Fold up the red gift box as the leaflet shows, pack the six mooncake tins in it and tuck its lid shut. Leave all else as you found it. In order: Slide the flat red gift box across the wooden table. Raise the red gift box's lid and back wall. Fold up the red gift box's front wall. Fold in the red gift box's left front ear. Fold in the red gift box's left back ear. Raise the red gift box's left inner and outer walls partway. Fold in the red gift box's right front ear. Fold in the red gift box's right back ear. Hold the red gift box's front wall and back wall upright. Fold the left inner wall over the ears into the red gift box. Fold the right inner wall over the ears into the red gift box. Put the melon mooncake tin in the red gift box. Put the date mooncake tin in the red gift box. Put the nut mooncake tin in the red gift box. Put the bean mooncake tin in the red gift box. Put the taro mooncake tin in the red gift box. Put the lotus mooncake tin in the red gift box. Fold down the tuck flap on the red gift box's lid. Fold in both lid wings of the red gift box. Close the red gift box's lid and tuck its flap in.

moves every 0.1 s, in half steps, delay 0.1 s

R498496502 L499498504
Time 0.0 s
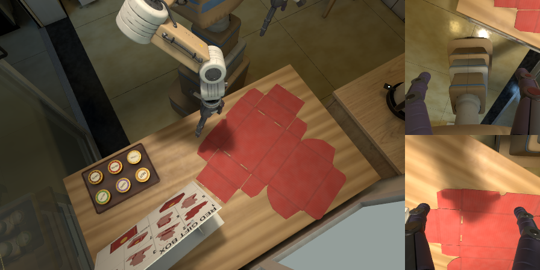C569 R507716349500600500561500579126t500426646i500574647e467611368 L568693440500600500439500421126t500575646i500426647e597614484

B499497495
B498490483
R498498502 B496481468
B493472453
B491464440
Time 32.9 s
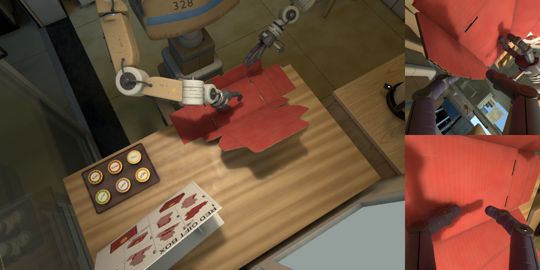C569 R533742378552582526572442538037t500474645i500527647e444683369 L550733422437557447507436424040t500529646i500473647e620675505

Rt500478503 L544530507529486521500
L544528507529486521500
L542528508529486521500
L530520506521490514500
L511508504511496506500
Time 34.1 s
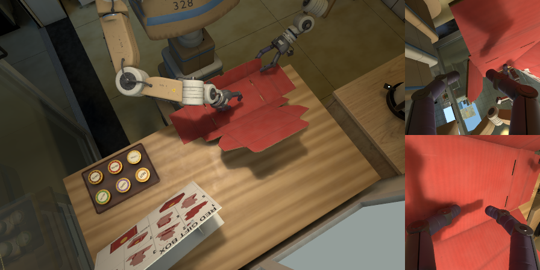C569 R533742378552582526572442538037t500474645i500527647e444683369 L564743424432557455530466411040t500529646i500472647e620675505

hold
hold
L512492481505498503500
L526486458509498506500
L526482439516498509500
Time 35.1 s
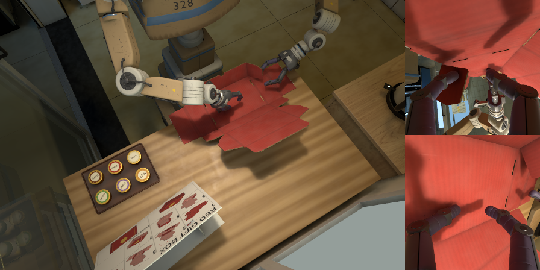C569 R533742378551582526572442538037t500474645i500527647e444683369 L565738404427559467533488406042t500529646i500471647e618677483

Rt500478504 L422504467515512495500
L421512484513512493500
L426518505509512492500
Rt500478503 L439522519507512493500
L463514518503508493500
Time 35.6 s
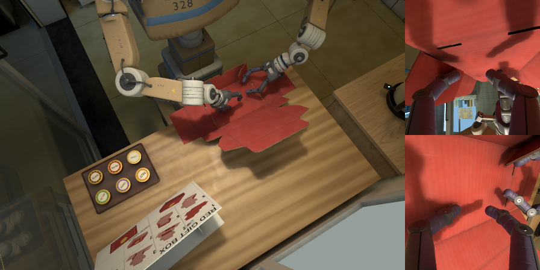C569 R532742378551582526573442538036t500474646i500527647e444683369 L545742400427566483520498402038t500529646i500474647e609678463

L491500508502500498500i500499500
L529480502499486506500
L564464505499474513500i500498500e536488558
L586460519501466516500
Rt500477502 L593466534503462514500
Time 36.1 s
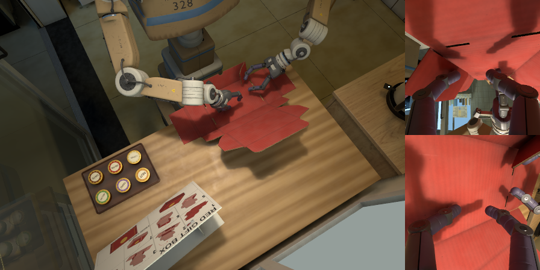C569 R532742378551582526572442538036t500474646i500527647e444683369 L555737402426562473535501406039t500529646i500473647e615677474

L597484535509462512500
L601500526515464513500
L598514502519464514500
L589524475521466514500
L572528444521468512500
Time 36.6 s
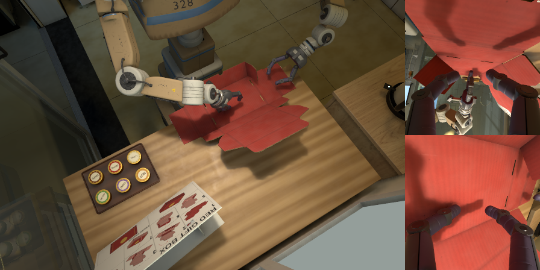C569 R532742378551582526572442538037t500474645i500527647e444683369 L581738404431558457563518424040t500529646i500472647e619676486

L551526422519472510500
L520520427514480507500
L488510443509488502500
L467498470
L458486492500500500500
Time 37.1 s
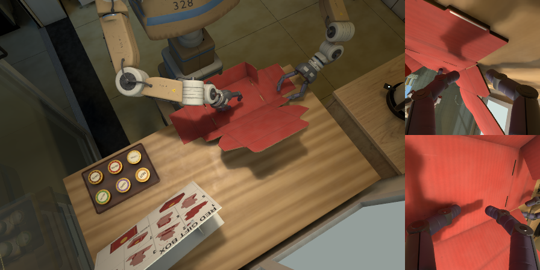C569 R532742378551582526572442538037t500474645i500527647e444683369 L585743388434559453572531437040t500529646i500472647e613678471

L457474519498504500500
L458464533496508501500
L445460532494512499500
L426464519491516494500t500498499
L418478497487518488500
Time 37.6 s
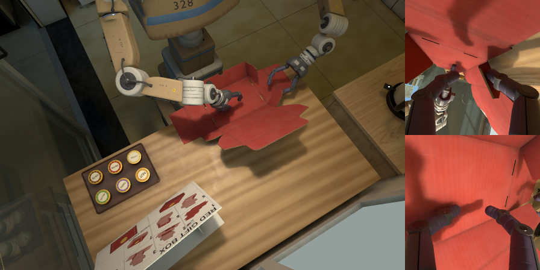C569 R533742378551582526572442538037t500474645i500527647e444683369 L572735394431558456567526431041t500530646i500472647e616679479

L416492477486516482500
L427510462485512479500t500498500
L439522453487508476500
L457532448489502478500
L472534453492496481500
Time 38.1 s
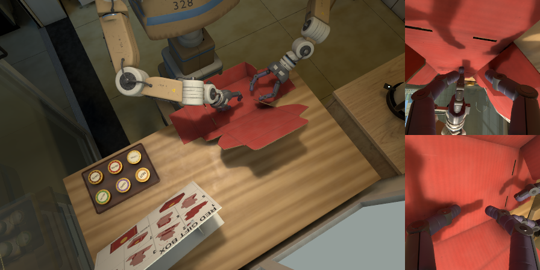C569 R532742378552582526572442538037t500474645i500527647e444683369 L556738386437564456563508422038t500527646i500472647e612681471

Rt500478503 L486522470496494489500t500501500
L499504494499498496500
L518480519497508505500
L538462537494516509500t500502501
L556456546492518512500
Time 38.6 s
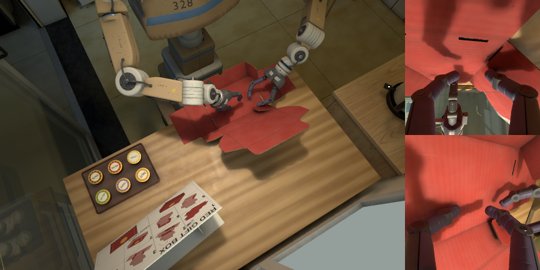C569 R532742378552582526572442538037t500474645i500527647e444683369 L556740383439565454562502421038t500527646i500472647e609682467

L565462546492518512500
L564474554489514504500
L557488566483508497500
L543500581478504490500
L533506589474502485500
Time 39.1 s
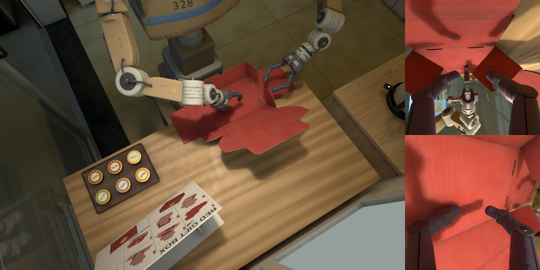C569 R532742378551582526572442538037t500474645i500527647e444683369 L573734399433557453552491415040t500529647i500472647e619677487

L527508592474500483500
L523508583476500483500
L515504552483500489500
hold
hold
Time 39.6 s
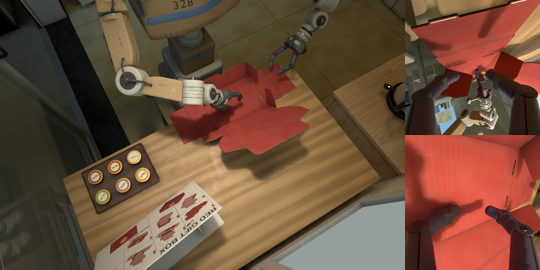C569 R532742378552582526572442538037t500474645i500527647e444683369 L579736416440556443550471418040t500529647i500472647e621673507

L496498499
L497498505498502498500
L499498525484506483500
L499498545471512467500
L500496557463514459500
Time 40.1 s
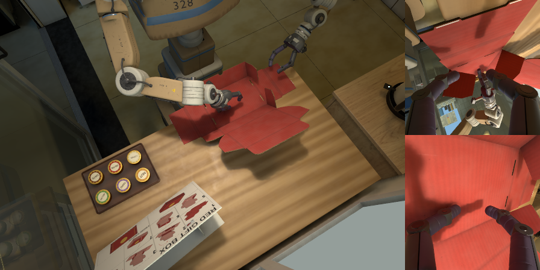C569 R532742378551582526572442538037t500474645i500527647e444683369 L579736419442556441545461419040t500529647i500472647e620672510

L500498559460516457500
L500504557461516459500
L500514551463514461500
L501540533476508472500
L502560512487504486500
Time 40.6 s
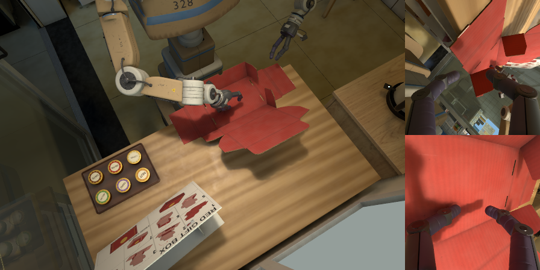C569 R532742378552582526572442538037t500474645i500527647e444683369 L580738433454554429514426435040t500529647i500472647e618664526

L509552486
L516528468
L520508457e507520464
L518494459502502500500e508508470
L510458471502508498500
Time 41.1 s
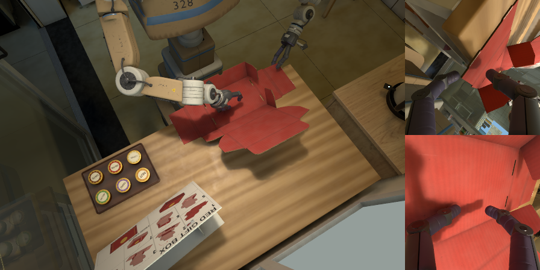C569 R532742378551582526572442538037t500474645i500527647e444683369 L584747425454553428510423437040t500529647i500472647e619672519

L496422489500514500500
L482404491500518500500
L471408488500520500500
L461412478500520500500
L450420474500520500500i500502500
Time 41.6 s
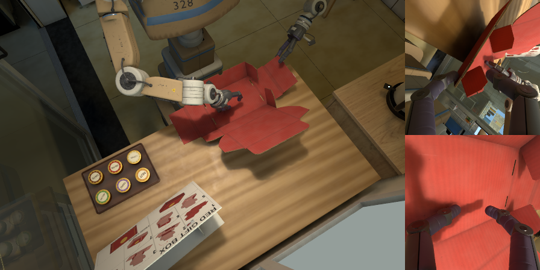C569 R532742378551582526572442538037t500474645i500527647e444683369 L581728422445553435501423436042t500529647i500471647e620666520

Rt500479503 L441428469500518500500
L434436467500516500500i500503499
L427448462500514500500
L422460459500510500500i500504499
L420476457500508500500
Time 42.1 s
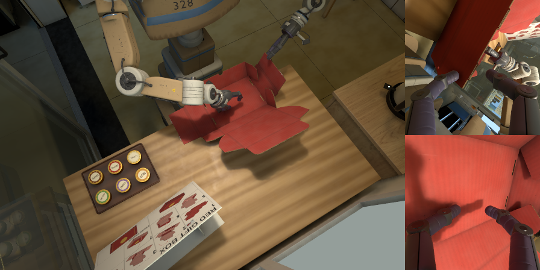C569 R532742378551582526572442538037t500474645i500527647e444683369 L564712414437553444492423437041t500529647i500472646e622666509

L418490458500508500500e495522417
L416500458500508500500e491520416
L427502464
L478498490
L533492520498496500500i500501500
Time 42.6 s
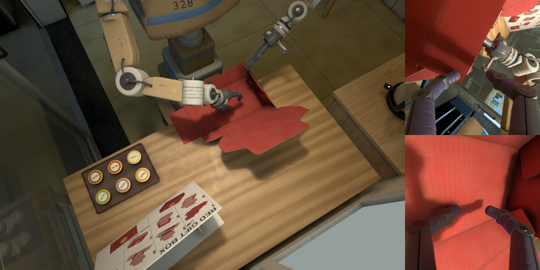C569 R532742378551582526572442538037t500474645i500527647e444683369 L545711404434553448488423437039t500529647i500474646e620671488

L565490538498494500500
L570492541500494500500i500499501
L567494537500494502500i500498501
L565492536500494500500
Rt500478503 L554472532i500498500
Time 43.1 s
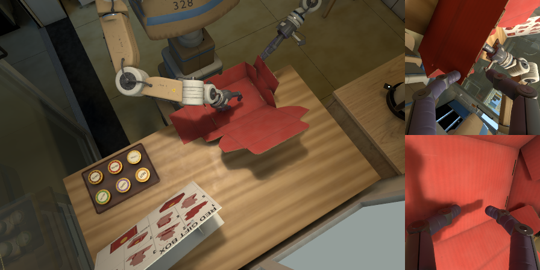C569 R532742378551582526572442538037t500474645i500527647e444683369 L564709413437553443492423437039t500529647i500473647e622665507

R491506504 L535452519504496501500i500499500
R490470502500500500500 L501460496517490505500
R488434502495498497500 L466486472532482508500
R473434506485484489500t500489501 L447498460540476508500
R454460514476468483500t500512499 L447502460542474508500
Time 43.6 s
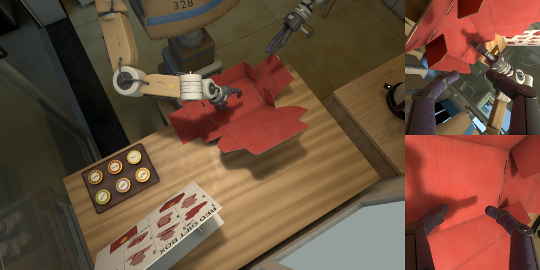C569 R530733378553582524569442544058t500453648i500527647e440680367 L563703411440560447504436423040t500529647i500472647e623663500

R443482520469458478500t500517498 L447502462542474508500
R443490520469458478500t500516498 L452504463542474508500e485484397
R441494520469458478500 L453510463540470508500e477484399
R441496520469456478500 L455516462538468508500
R443494520469456478500 L460524463534466507500
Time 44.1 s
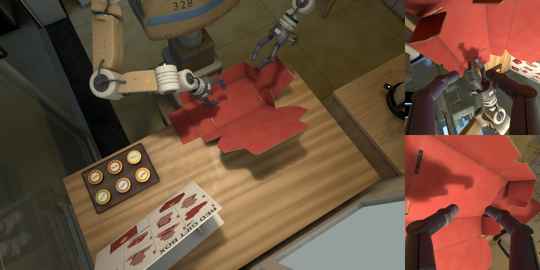C569 R517730383559578522538449577040t500471646i500527647e425682366 L552705402447573457527467410040t500529647i500472647e620661478

R445494520469458478500 L464532465532464506500
R445496520467458478500 L466538466531462504500
R443496520467458478500 L468542466529460504500
R444494518469458480500 L471542467529460502500
R443494520469456478500 L471544467529458502500
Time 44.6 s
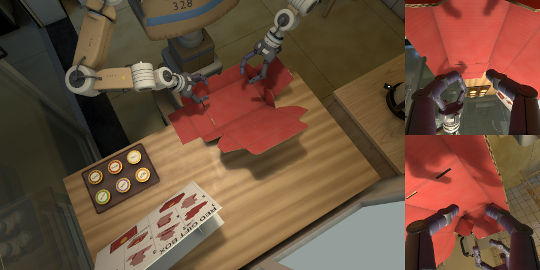C569 R502729387565572523496472596040t500471646i500527647e405682370 L543716392456582464557495418040t500529647i500472647e610662459

R445496520469458478500 L471544467529460502500
R445496520467458478500 L473544467527460505500
R445494520467458478500 L473546467527460503500
R448496517469458478500 L475548470525464503500
R451504510469458478500 L481552479519472502500
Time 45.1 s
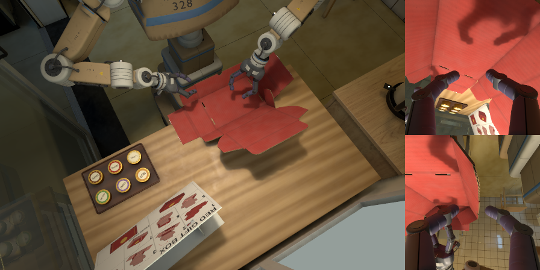C569 R487729392569567529457505590040t500471646i500527647e387677378 L536729383465590473582516446040t500529647i500472647e596665444

R459514500471462477500 L489552488511482502500
R481534479478474480500 L497550496
R503554456486488482500 L500546500500498500500
R516562448493496485500 L500538502
R518556449496500489500 L500528502
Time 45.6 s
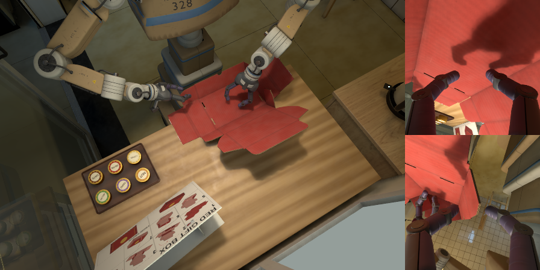C569 R482737387573560533441531575040t500471646i500527647e380676382 L533742380467591476588521456040t500529647i500472647e588671440

R512536469496500493500 L501516504
R504512491 Lt500501500
R500500500 Lt500502501
L497508507502500502500t500503501
hold
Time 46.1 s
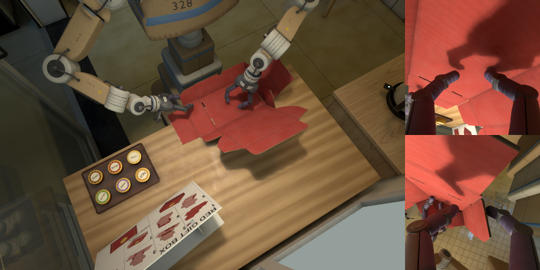C569 R484744381576557532442535574040t500471646i500527647e384682382 L534744379468591475588519456038t500526645i500472647e587673440

Lt500504502
hold
Lt500504502
R502496502 Lt500505502
R504496501
hold
Lt500505502
Lt500506502
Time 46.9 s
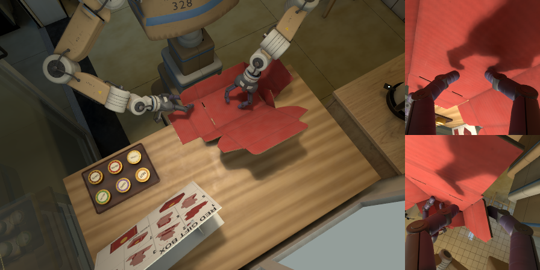C569 R484744381576557532442535574040t500471646i500527647e385682381 L534744380468591475588519457038t500527646i500472647e587673440

hold
R504492491505502503500
R510480469511506506500 Lt500506502
R524472456518508509500e539494470 Lt500507502
R541470459520504510500e559496459
R559472469519500512500
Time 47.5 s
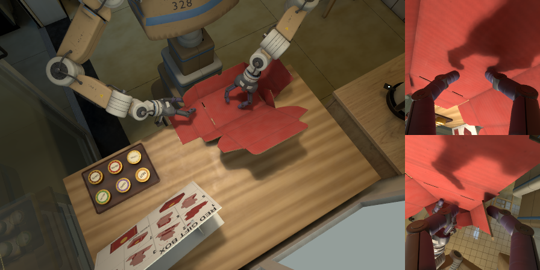C569 R487740374574557534444525579042t500471646i500529647e388681378 L534744380468591475588519457039t500527646i500472647e587673440

R575476487518498517500
R579482506515494515500i500497499
R579492525511490514500
R569502539505488513500 Lt500508503
R557512549501488514500i500498500
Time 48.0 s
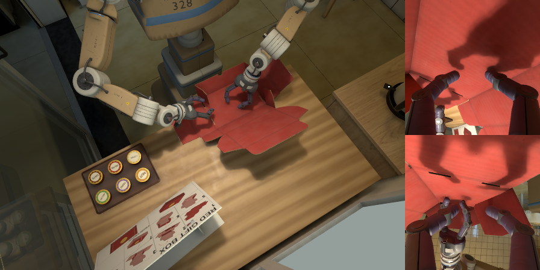C569 R506737374565560547438507578040t500471646i500528646e411682368 L534744380468591475588519457039t500527646i500472647e587673440

R544520554499488513500
R528526557496490511500 Lt500508502
R511522545497492507500
R503510522499496504500i500501500 Lt500509502
R489490494502506500500
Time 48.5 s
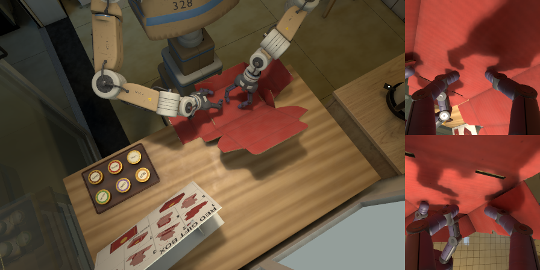C569 R514742386554567551430501572038t500471646i500526646e425684367 L534744380468591475588519457039t500528646i500472647e587673440

R468466466507520494500i500502500
R442456449512532491500 Lt500509501
R421460445512536491500
R413476443514538497500 Lt500509501
R421496433517538503500
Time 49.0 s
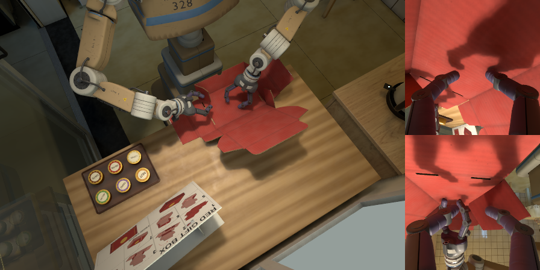C569 R501735375568560542449498586040t500471646i500527646e408683370 L533744380468591475588519456040t500528646i500472647e587673440

R438512419520536508500
R459522408522534510500
R488528404522532510500 Lt500508502
R522530408520530510500
R544524426516524509500
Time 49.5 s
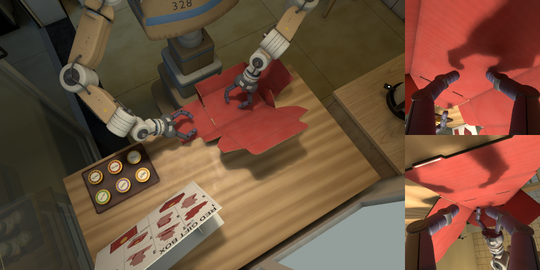C569 R491741349576558530481475595040t500471646i500528646e405681370 L533744380468591475588519456040t500528645i500472647e587673440

R554516454511516506500
R551506487505510503500 Lt500508503
R541494518500504502500
R520482539500498500500
R500468549500494498500
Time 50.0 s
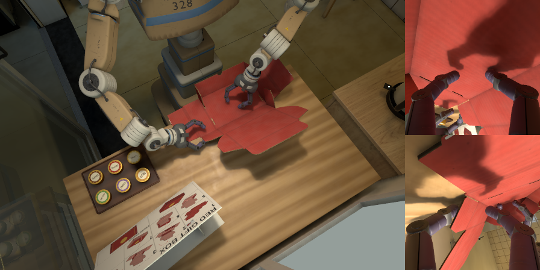C569 R502742346576558528489469595040t500471646i500528646e416682367 L534744380468591475588519457039t500528646i500472647e587673440

R496462558497490496500 Lt500508502
R512458569493486495500
R537466570487484497500t500502500
R560482563481482496500
R571500549475484499500t500502500 Lt500507502
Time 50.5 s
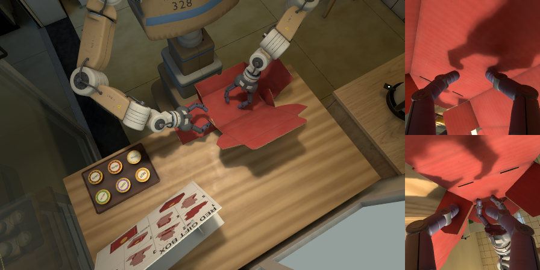C569 R506734361575559531479477595041t500470646i500528646e408684370 L533744380468591475588519457039t500528646i500472647e587673440

R576516533472488502500t500502499
R573528518474494503500
R564538501478502504500t500501500
R542530493484506503500
R520514496
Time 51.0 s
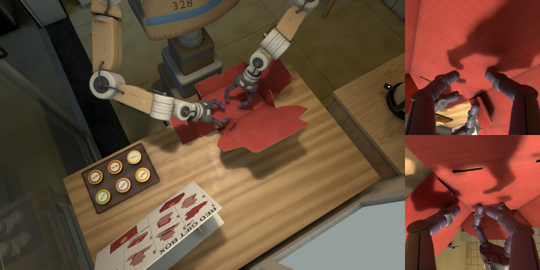C569 R524741366571566523473496596038t500473646i500528646e422687369 L534744380468591475588519457039t500528646i500472647e587673440

R489490496499498496500t500499500
R456468493504488491500
R431456482506480489500t500497500
R420456468507480486500
R412468461508480488500t500498501
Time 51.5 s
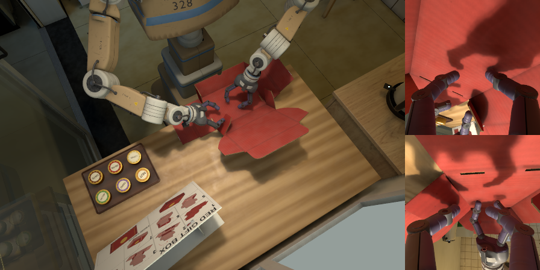C569 R515736362573562529465498594039t500472646i500528646e417685369 L534744380468591475588519457039t500528646i500472647e587673440

R405488465506480491500
R402502471503482493500t500501500 Lt500507501
R399512476503482495500t500501500
R423510485504486497500
R464502495502492498500
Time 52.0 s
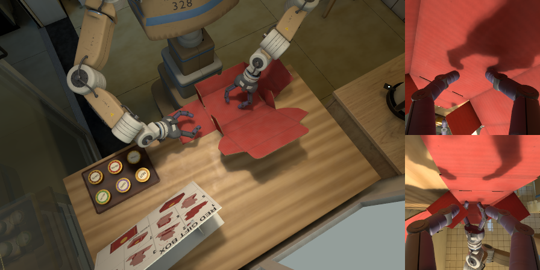C569 R488735354571554544449497586039t500472646i500528646e409676367 L533744380468591475588519457039t500528645i500472647e587673440

hold
R501498506 Lt500507502
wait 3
R501498504
Lt500507503
hold
hold
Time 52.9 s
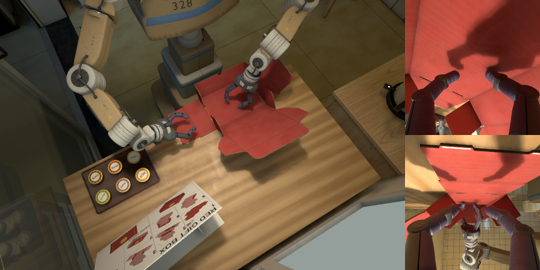C569 R487736354571554545448497585039t500472646i500528646e409676366 L534744380468591475588519456039t500528646i500472647e587673440

Rt500496500i500504501
Rt500477502i500523503 Lt500507502
Rt500451496i500550497
Rt500438484i500561487
Rt500449479i500555479
hold
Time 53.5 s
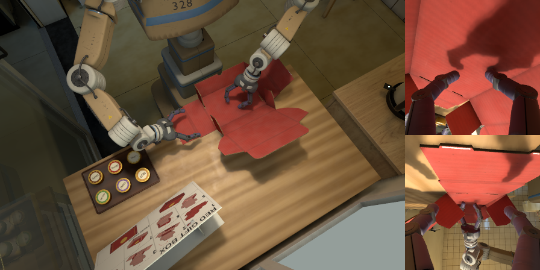C569 R487736354571554545448497585124t500428644i500569647e410676366 L534744380468591475588519457039t500527646i500472647e587673440

Rt500488491
hold
hold
R529512512504494501500
R557528521510488500500t500500499
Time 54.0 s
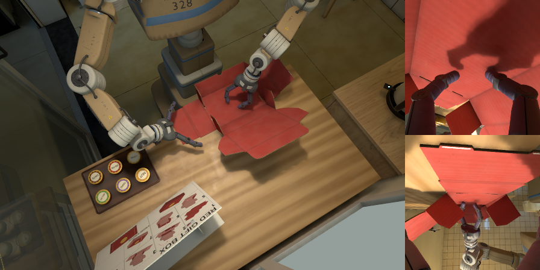C569 R487736354571554546448497585126t500399627i500602629e413676366 L534744380468591475588519457039t500528646i500472647e587673440

R568528523510486498500
R560520522508490498500
R550510524504492499500
R544502524502494500500
R539496522502494500500 Lt500508501
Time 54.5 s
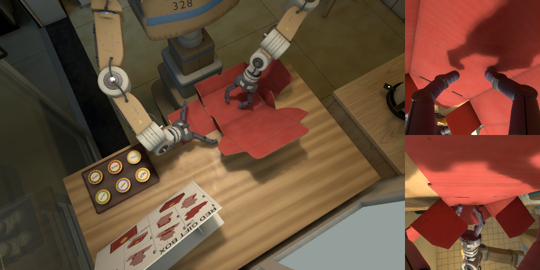C569 R501742359566549556440491579126t500399627i500602629e433677365 L534744380468591475588519457038t500527646i500472647e587673440

R533494522500492498500
R513490522497486495500
R488486521493482493500
R476488521486482493500 Lt500507502
R477496527482486491500
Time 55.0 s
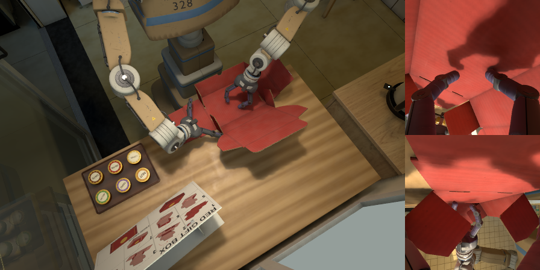C569 R506741364562548562431494573126t500399627i500602629e439675365 L534744380468591475588519456039t500528645i500472647e587673440

R482504530480494492500
R488508531478502492500t500499500
R499508527480512494500
R509506523487522497500t500499500 Lt500507503
R514502520494528499500
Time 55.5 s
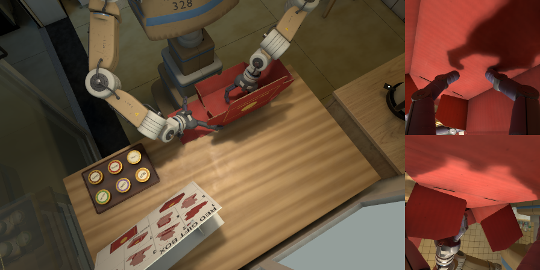C569 R503742370564555554430512571126t500398626i500602629e419681366 L533744380468591475588519456039t500528645i500472647e587673440

R516498517500528500500
R517494513506526501500
R516490507513522501500t500502501
R512486500517518505500
R509486496522514506500
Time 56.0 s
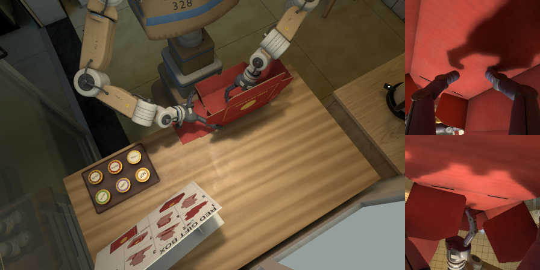C569 R507742372574555539448510585126t500397626i500602629e409687372 L534744380468591475588519457039t500528646i500472647e587673440

R507488496515508503500
hold
Ri500499501
hold
Rt500502501i500497502
Rt500504503i500493506
